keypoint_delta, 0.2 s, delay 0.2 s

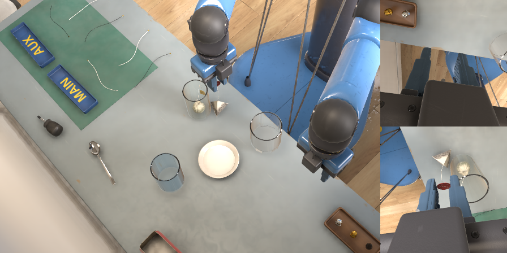R -57 1009 598, 0 100 0, -79 0 -62, 19. L 153 981 359, 0 100 0, -67 0 74, 35. Camera 1161, -11 90 43, 99 12 0

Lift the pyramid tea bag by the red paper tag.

R500479504496501490503499495
